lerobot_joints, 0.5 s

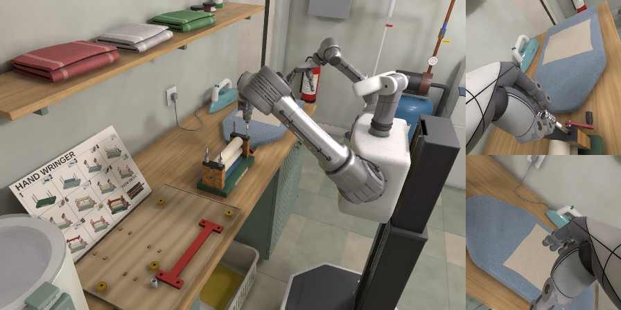R joints -15 83 55 128 91 -94 29, 412 -534 1106, 0 0 -100, 100 0 0, 104, tips 9 -10 133, 25 112 135, 7 113 135, -11 113 131. L joints 129 39 -104 110 105 -26 32, 556 -143 1088, 2 -6 -100, -43 90 -6, 8, tips 16 -37 134, 26 -61 135, 7 -62 135, -11 -46 60. Torso joints 623. Base. Camera 164 1111 1747, 28 -79 -54, -93 -35 3
{"right_j1.pos": -14.8, "right_j2.pos": 83.0, "right_j3.pos": 55.2, "right_j4.pos": 127.5, "right_j5.pos": 91.4, "right_j6.pos": -94.1, "right_j7.pos": 28.9, "right_grip.pos": 100, "right_thumb_x.pos": 8.8, "right_thumb_y.pos": -10.0, "right_thumb_z.pos": 133.1, "right_index_x.pos": 24.9, "right_index_y.pos": 112.2, "right_index_z.pos": 134.9, "right_middle_x.pos": 6.5, "right_middle_y.pos": 112.7, "right_middle_z.pos": 135.3, "right_ring_x.pos": -11.4, "right_ring_y.pos": 113.1, "right_ring_z.pos": 131.4, "left_j1.pos": 129.2, "left_j2.pos": 38.9, "left_j3.pos": -104.2, "left_j4.pos": 110.0, "left_j5.pos": 105.4, "left_j6.pos": -25.6, "left_j7.pos": 32.3, "left_grip.pos": 7, "left_thumb_x.pos": 16.4, "left_thumb_y.pos": -37.2, "left_thumb_z.pos": 134.0, "left_index_x.pos": 26.2, "left_index_y.pos": -60.8, "left_index_z.pos": 135.3, "left_middle_x.pos": 6.5, "left_middle_y.pos": -61.6, "left_middle_z.pos": 135.1, "left_ring_x.pos": -10.9, "left_ring_y.pos": -46.3, "left_ring_z.pos": 60.2, "t1.pos": 623.4, "forward.pos": 0.0, "left.pos": 0.0, "turn_left.pos": 0.0}

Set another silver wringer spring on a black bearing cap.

{"right_j1.pos": -14.8, "right_j2.pos": 83.0, "right_j3.pos": 55.1, "right_j4.pos": 127.5, "right_j5.pos": 91.4, "right_j6.pos": -94.1, "right_j7.pos": 28.9, "right_grip.pos": 100, "right_thumb_x.pos": 8.8, "right_thumb_y.pos": -9.9, "right_thumb_z.pos": 133.1, "right_index_x.pos": 24.9, "right_index_y.pos": 112.2, "right_index_z.pos": 134.9, "right_middle_x.pos": 6.5, "right_middle_y.pos": 112.7, "right_middle_z.pos": 135.4, "right_ring_x.pos": -11.4, "right_ring_y.pos": 113.0, "right_ring_z.pos": 131.4, "left_j1.pos": 128.8, "left_j2.pos": 38.6, "left_j3.pos": -106.1, "left_j4.pos": 111.1, "left_j5.pos": 102.2, "left_j6.pos": -22.7, "left_j7.pos": 35.1, "left_grip.pos": 0, "left_thumb_x.pos": 15.4, "left_thumb_y.pos": -51.3, "left_thumb_z.pos": 129.0, "left_index_x.pos": 23.7, "left_index_y.pos": -53.5, "left_index_z.pos": 132.7, "left_middle_x.pos": 6.6, "left_middle_y.pos": -54.1, "left_middle_z.pos": 132.1, "left_ring_x.pos": -10.9, "left_ring_y.pos": -46.0, "left_ring_z.pos": 60.3, "t1.pos": 623.4, "forward.pos": 0.0, "left.pos": -0.2, "turn_left.pos": 0.0}
